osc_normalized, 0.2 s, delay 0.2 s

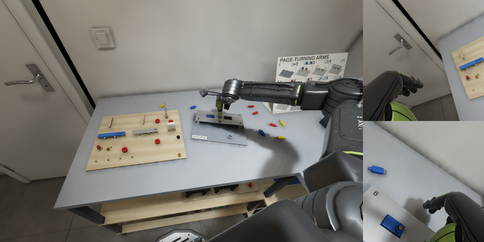R 527 -422 77, -4 -4 -100, 86 -51 -2, 96, tips 15 -11 123, 23 105 124, 6 106 126, -11 42 84, -22 42 89. L 378 273 375, 0 0 -100, -100 0 0, 96, tips 15 12 123, 21 -106 124, 4 -106 125, -13 -107 122, -28 -104 102. Base. Head -23 46. Camera 96 -32 576, 64 -27 -72, -39 -92 0

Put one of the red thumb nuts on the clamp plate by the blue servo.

[0.001, 0.003, 0.012, 0.000, 0.000, 0.000, -1.00, 0.000, 0.000, 0.000, 0.000, 0.000, 0.000, 0.000, 0.000, 0.000, 0.000, 0.000, 0.000, -0.002, 0.007, -0.005, 0.000, 0.000, 0.000, 0.000, 0.000, 0.000, -1.00, 0.000, 0.000, 0.000, 0.000, 0.000, 0.000, 0.000, 0.000, 0.000, 0.000, 0.000, 0.000, 0.000, 0.000, 0.000, 0.000, 0.000, 0.000, 0.000, 0.000]
